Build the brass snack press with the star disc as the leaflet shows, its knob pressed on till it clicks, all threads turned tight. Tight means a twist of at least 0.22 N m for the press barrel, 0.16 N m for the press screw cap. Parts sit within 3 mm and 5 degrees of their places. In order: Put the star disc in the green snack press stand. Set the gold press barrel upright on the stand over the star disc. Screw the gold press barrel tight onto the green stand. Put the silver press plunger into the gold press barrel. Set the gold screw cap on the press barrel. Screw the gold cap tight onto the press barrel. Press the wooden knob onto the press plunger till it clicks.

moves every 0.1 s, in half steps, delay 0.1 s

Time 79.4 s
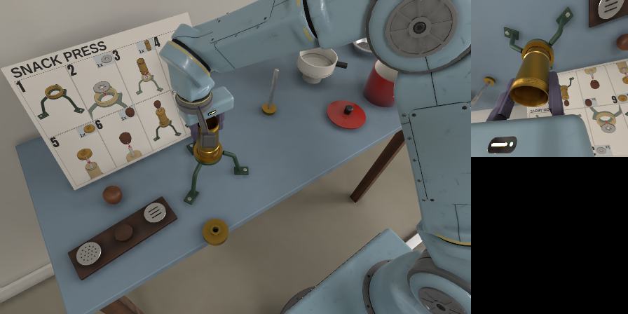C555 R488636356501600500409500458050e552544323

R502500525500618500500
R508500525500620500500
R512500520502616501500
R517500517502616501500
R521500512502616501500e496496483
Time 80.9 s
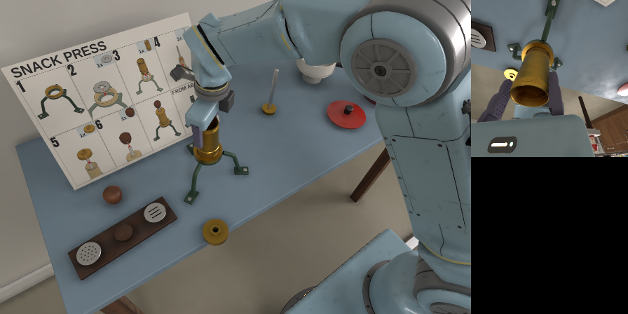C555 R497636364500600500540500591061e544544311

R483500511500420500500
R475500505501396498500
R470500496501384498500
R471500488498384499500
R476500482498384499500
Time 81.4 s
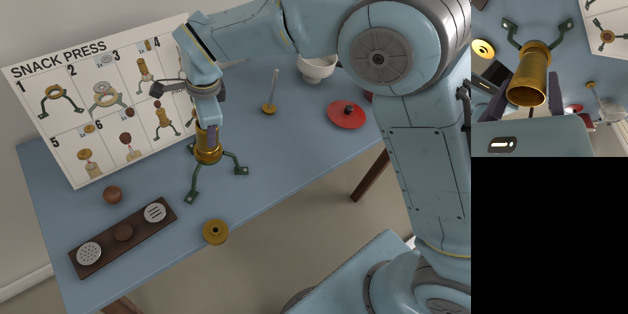C555 R491636365500600500463500593061e545546317

R480500478500382500500
R486500473500382500500e519498518
R493500471500384500500e520496517
R499500470500384500500e521494512
R504500470503382500500e522492511
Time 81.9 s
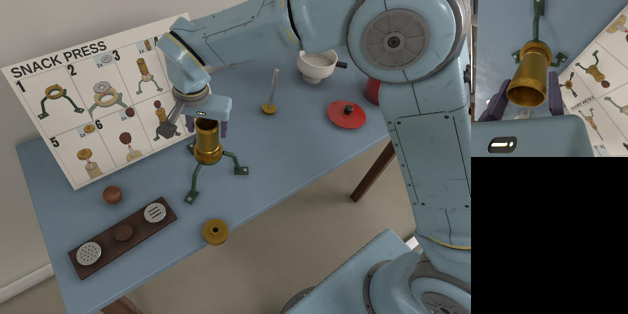C555 R487636359500600500400500509061e549546322

R513500472503382500500
R519500474500382500500
R522500480498384499500
R524502487501388498500
R526500491501390498500
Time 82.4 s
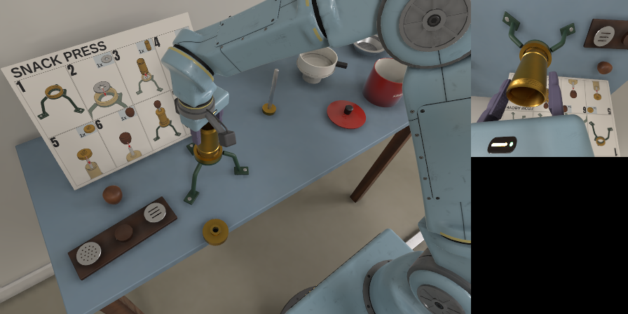C555 R491636351500600500458500409061e558543325

R528500498500394500500
R529500503498396499500
R526500509500396500500e534504528
R524500512500398500500e534506531
R521500518500398500500e530510530
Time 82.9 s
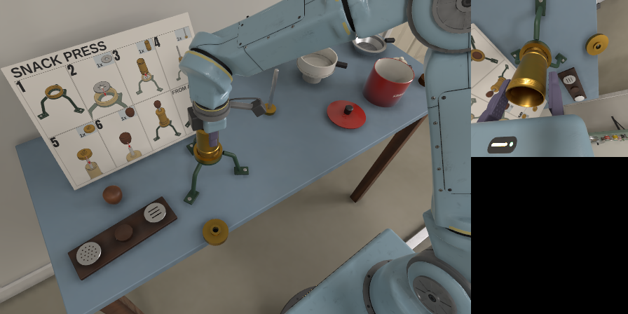C555 R498636352500600500554500416061e567543332

R517500520501398498500e524512531
R512500523501398498500
R508500525498400499500
R502502525498408499500
R496500520500420500500
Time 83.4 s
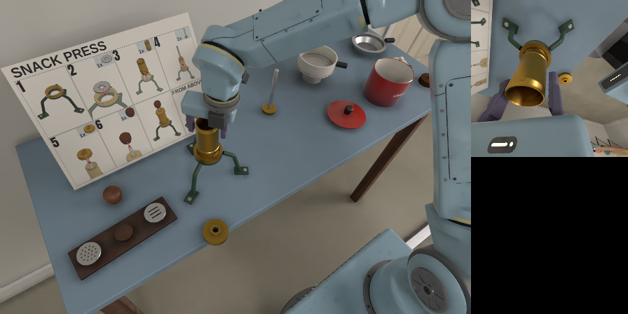C555 R502636358501600500600499495061e572547340

R494500513500440500500
R495500506500470500500
hold
hold
hold
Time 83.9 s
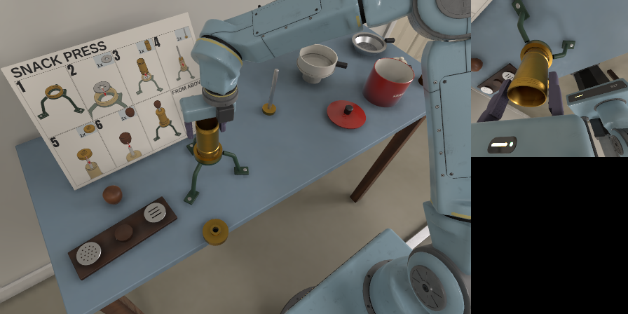C555 R501636360500600500595500530061e573549343

R497502500
R496502499500500500481
R497500500
hold
R500500500
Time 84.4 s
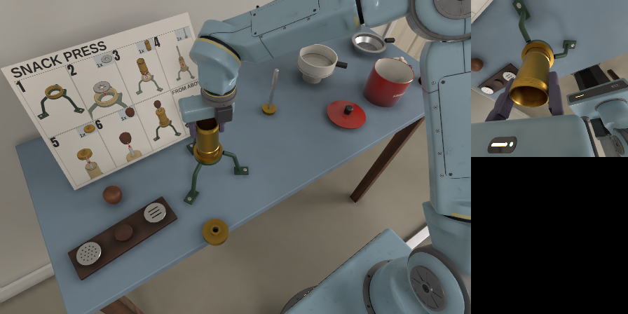C555 R500636360500600500595500530050e572550343

hold
hold
R500500500500506500500
R502500494500530500500
R502500488500558500500
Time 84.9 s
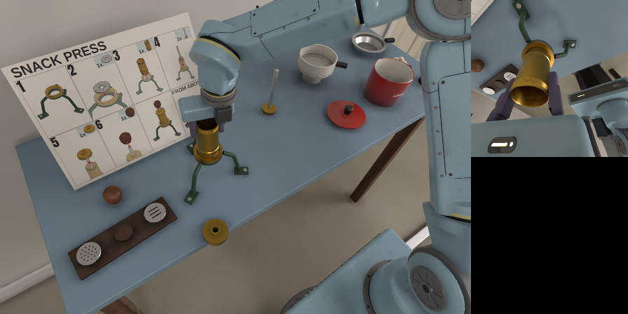C555 R500636359500600500598500521050e572549342

R501500483499582502500
R497500479499596502500
R493500481499602502500e483486473
R489500483500604500500e482488475
R484500484500604500500
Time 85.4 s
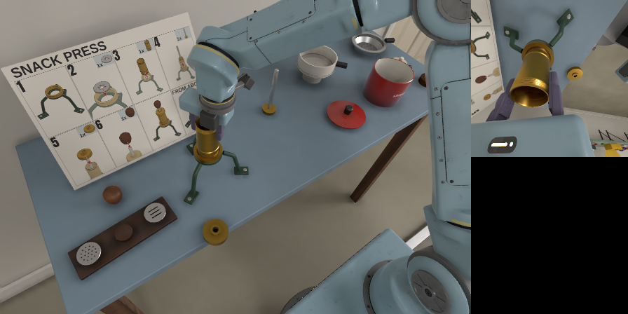C555 R499636355501600500584499446050e569545336

R482500487502602501500
R479500490502602501500
R478500495502604501500
R477500499502606501500
R476500503502606501500
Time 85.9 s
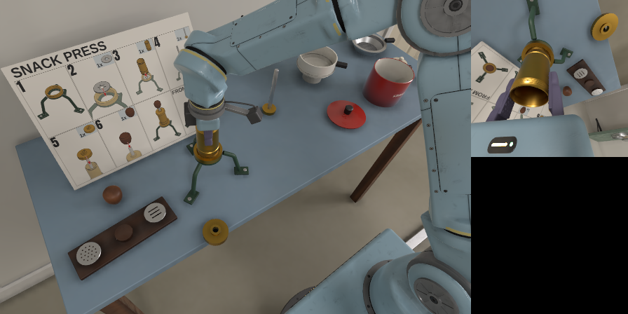C555 R494636352501600499491500400050e560543327

R477500509502610501500
R478500513502612501500
R482500519502612501500
R486500520502612501500
R491500524502616501500e479506490
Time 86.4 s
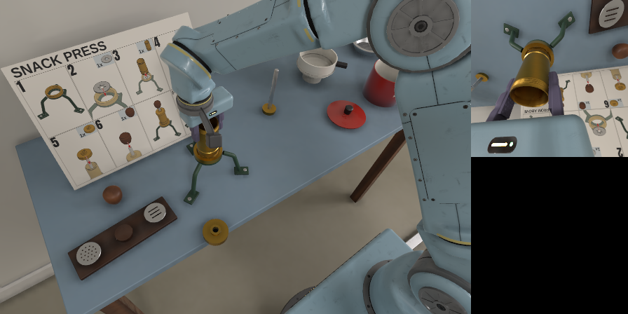C555 R489636355501600499414500449050e553544324

R495500525502616501500
R501500527502618501500
R508500525500618500500
R512500523500616500500
R516500519500618500500
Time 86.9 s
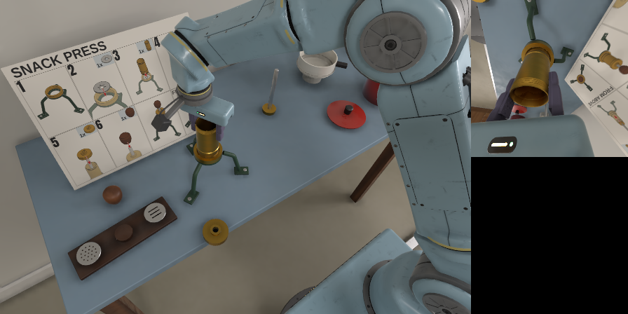C555 R489636362501600500416501554050e547546320

R520500514500618500500
R524500509500618500500
R525500505500618500500
R521500500500602500500
R517500496500584500511
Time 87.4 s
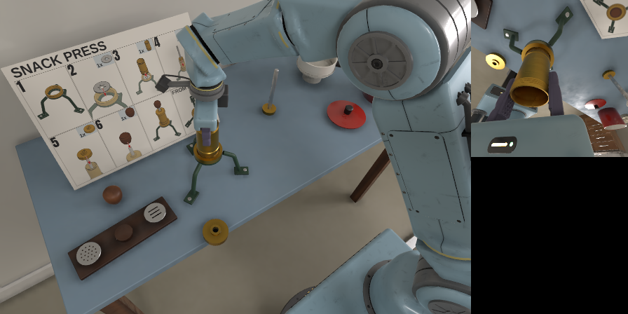C555 R495636364501600500519500598050e543544313

R510500498500550500500
R504500498500520500500e506498500
hold
hold
R496500505500478500500
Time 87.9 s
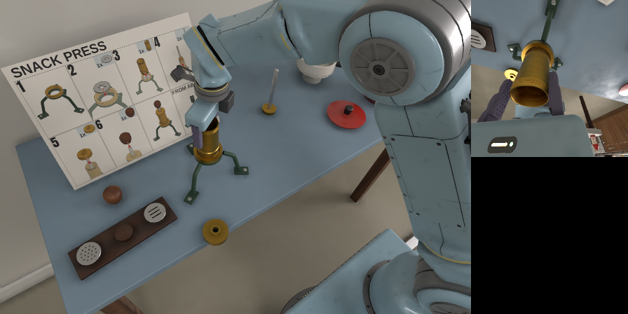C555 R497636364500600500541500591061e544544311

R490500512500448500500
R483500511500420500500
R475500505500398500500
R471500497502386501500
R472500490502382501500
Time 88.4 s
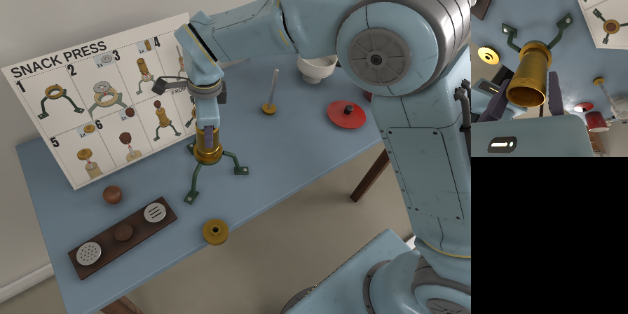C555 R492636366500600500476500597061e545546316

R474500481501382498500
R478500476501382498500
R485500474500382500500
R493500471500384500500
R499500470500382500500e523494516
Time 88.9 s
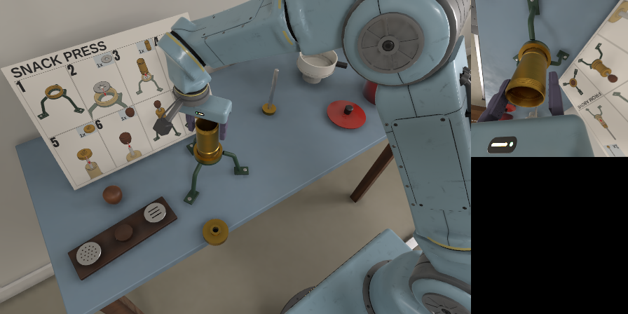C555 R487636360500600500402500520061e547546321

R504500470501384498500e527494518
R513500472501382498500
R518500473500382500500
R521500481500386500500
R526500485500386500500
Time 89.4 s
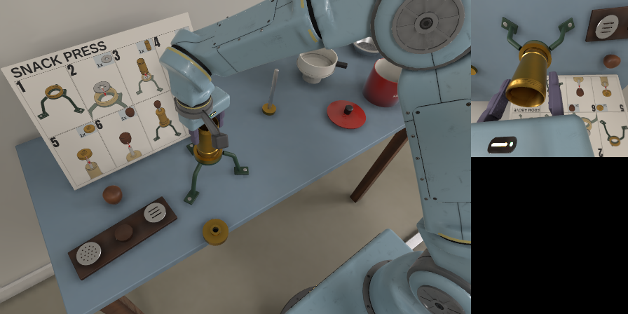C555 R489636352500600500438500421061e554544325

R527500489500390500500
R528500498500394500500
R527500505501394498500
R526500509501396498500
R524502512500396500500e534506531
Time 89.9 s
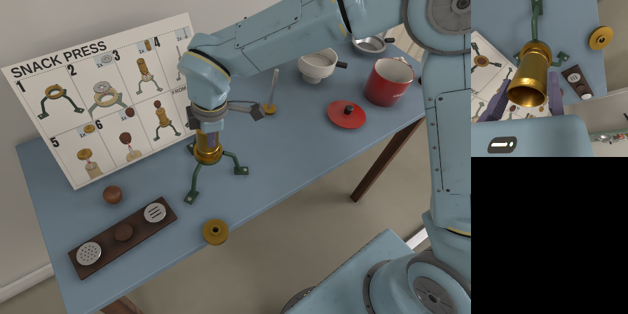C555 R497636351500600500536500407061e563543329

R520502517500398500500e533510535
R517500520500400500500
R513500522500400500500
R509502526500402500500
R502500525500406500500e519526542
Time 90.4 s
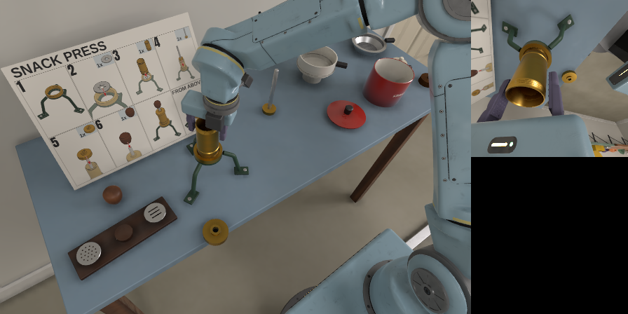C555 R501636356500600500597500475061e571546337

R496500520500418500500e512528539
R493500515501440498500e505520525
R495500506501470498500e499510510
hold
hold
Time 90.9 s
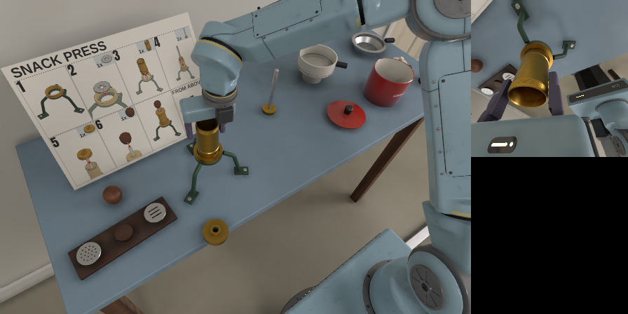C555 R501636360500600500596500529061e574551345

hold
R497500497
R494498498499500502481
hold
R500500500
hold
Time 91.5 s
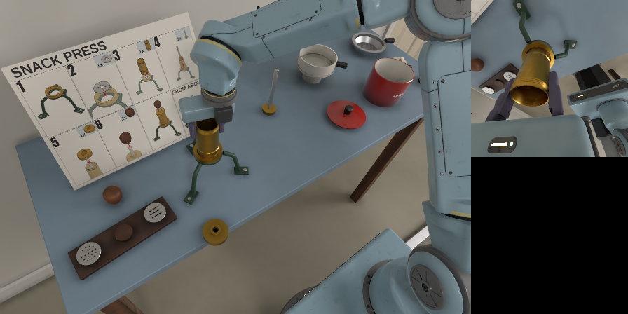C555 R500636360500600500596500529050e573551345

hold
hold
R501500498500506500500
R501500493500530500500
R502502488500556500500
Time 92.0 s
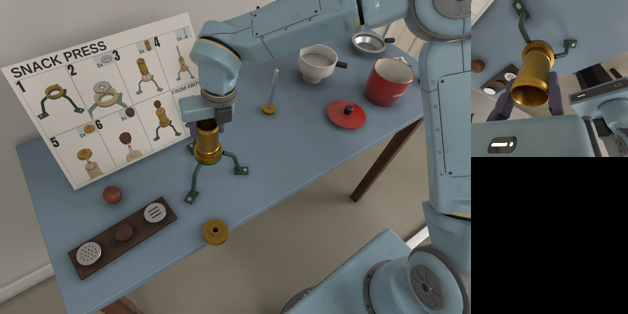C555 R500636360500600500597500525050e573551345

R500502482500578500500
R497502479500594500500
R492500478500600500500
R488500480500602500500
R484500481500604500500
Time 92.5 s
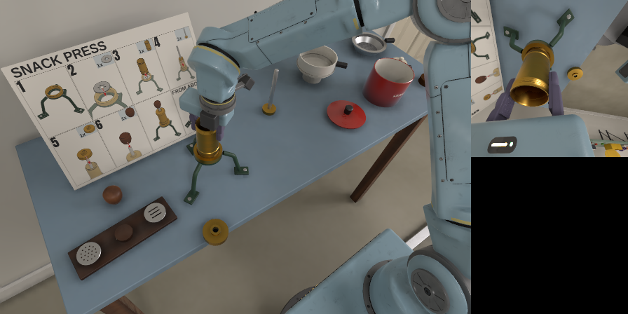C555 R499636354500600499579500438050e568545336

R480500486500602500500
R479500490500602500500
R477500494500604500490e473498482
R476500498500604500500
R476500503500606500500
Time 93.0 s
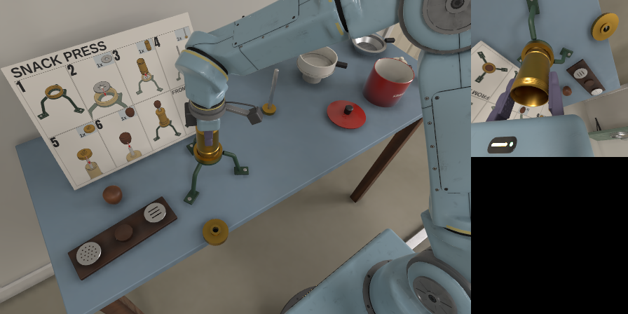C555 R494636352500600499501499400049e563544330

R478500508498606499500
R478500513498608499500
R480500517498612499500
R485500521497612500500
R489500522497614500500
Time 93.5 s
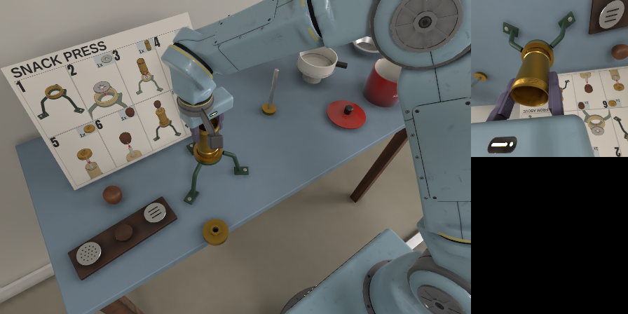C555 R489636355500600500415500447049e554544325

R495500525497614500500
R501500524497612500500
R505500522499610502500e488504493
R510500522499612502500
R515500520499612502500
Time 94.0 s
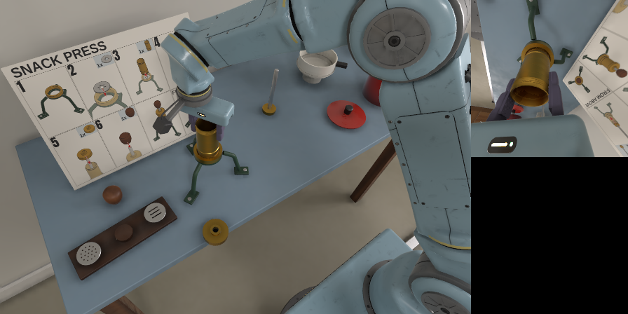C555 R489637362501600500419501558049e548546321

R518500515499610502500
R519500511499602502500
R518500507499588502500
R514500502499570502500
R513500500499558502500
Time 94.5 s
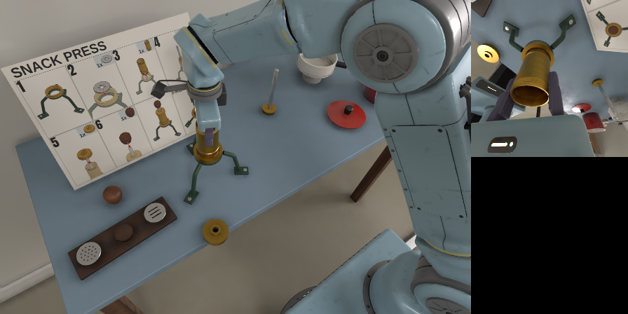C555 R493637364500600500489500599049e546545317

R511500499500554500500
R513500497499556502500
R512500495499558502500
R509500495500550500500
R503500497498530499500
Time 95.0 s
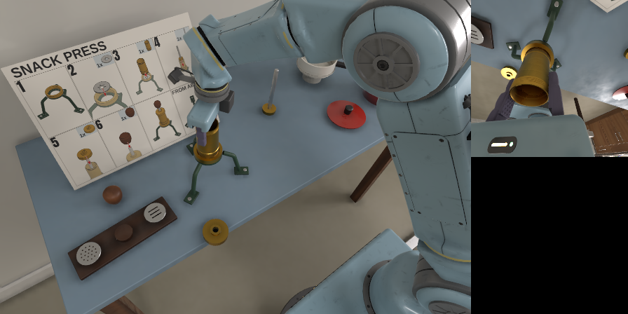C555 R497637364500600500542500591050e544544312

hold
hold
R498500499499502502511
hold
hold
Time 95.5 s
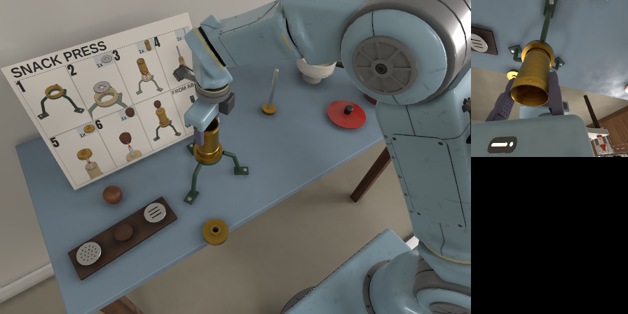C555 R497637364500600500547500588055e544544311

hold
R500494500
R502474504500498500500
R505450507
R513428506
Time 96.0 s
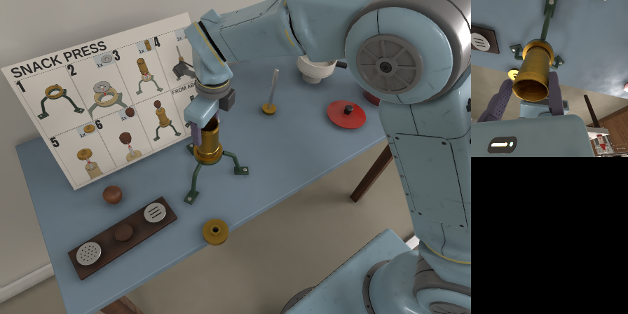C555 R497633364500600500546500589060e545543311

R529424503502500504469
R557442506508498515500
R582466511513496524500
R591482519514494527500
R589490528514494527500
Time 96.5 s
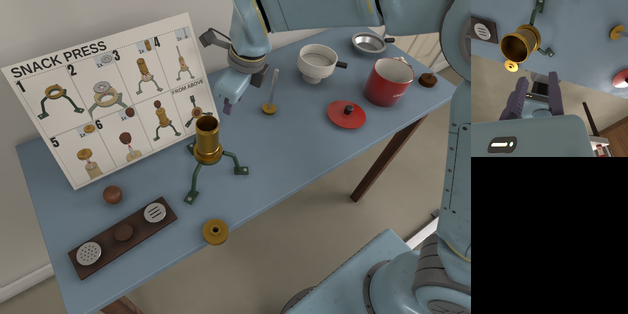C555 R514618367484598507544500590029e565532304

R587498542514494530500
R580502551514494530500
R565510562514496530500
R554516566514496530500
R546522573514494530500
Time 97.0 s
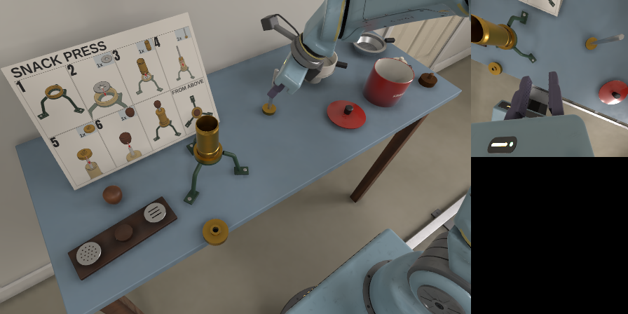C555 R534619382456588518540501592029e579529308

R538526579514494533500e529520574
R530530585513494532500e530530588
R525534592514494530500
R518536588512494526500
R514534583511496525500
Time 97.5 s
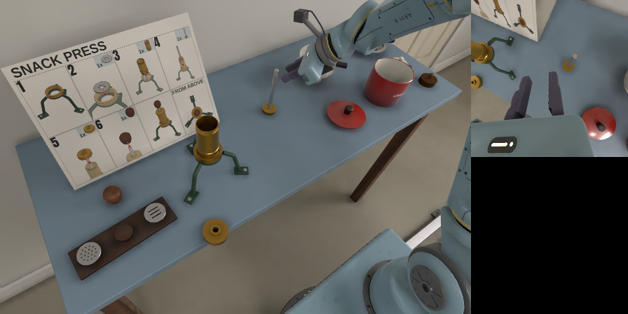C555 R541627402435572524535500594029e585536326

R510530569508496522500
R507522550507498516500
R504510527504498508500
hold
hold
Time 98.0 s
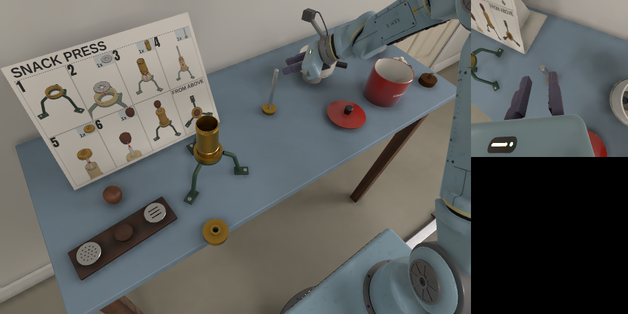C555 R544633416424560526533501594029e590546343

R500500500
hold
R492516501
R482532503502500501500
R476540503
R477536502
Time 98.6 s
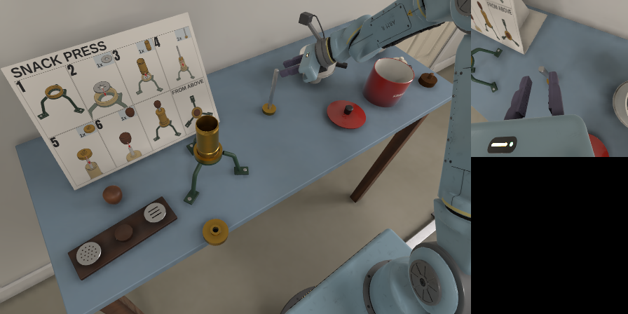C555 R542636417424560526533500594029e589548345

R477526502
R477520502
R484512500
hold
hold
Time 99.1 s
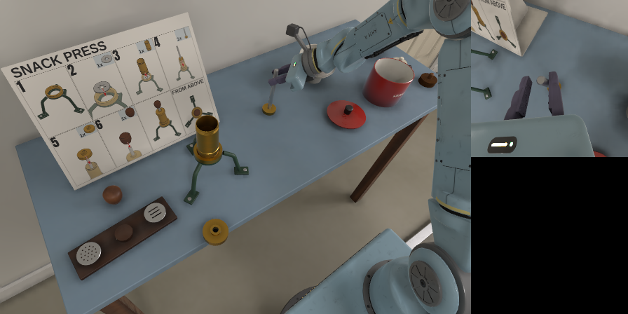C555 R536643417424560526533500595029e587552349

hold
R500500500500500500470
hold
hold
hold
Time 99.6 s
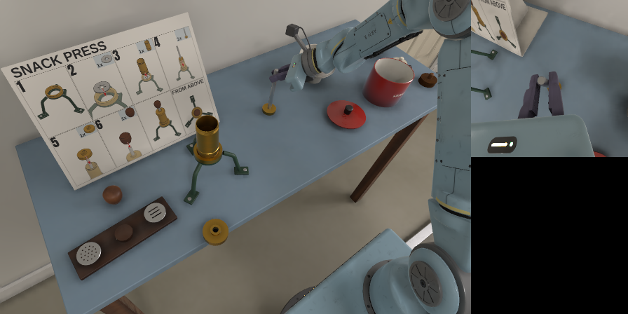C555 R536643417424560526533500594012e587552349

hold
hold
R500498500
R500478500
R500452497
R493434481500498500500
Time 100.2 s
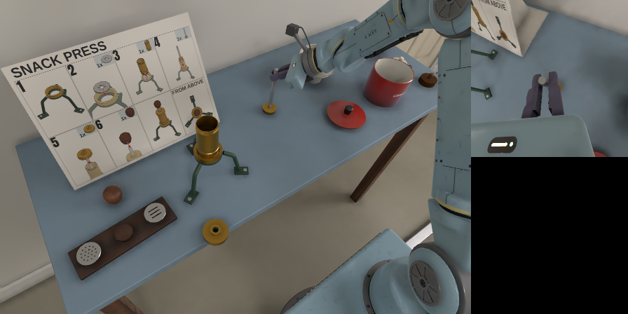C555 R536642417424560526533500594011e587551348

R484430463500496500500
R474434444502494501500
R467442428502494501500
R463446419500494500500
R463446417500492500500
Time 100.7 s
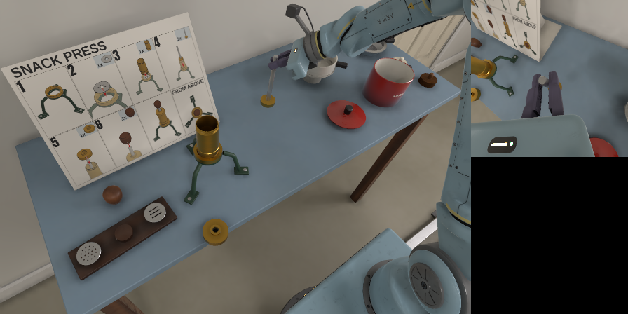C555 R530623403423560523529500596011e585537329

R463448419500492500500
R463450419500492500500
R461448415500492500500
R463448419500492500500
R463448419500492500500
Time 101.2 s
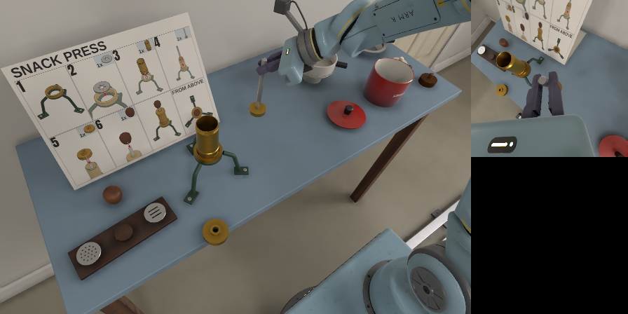C555 R520610383422560518523500597011e585530313

R463448419500492500500
R465448421500492500500
R467452425500492500500
R472460437
R479472456500496500500
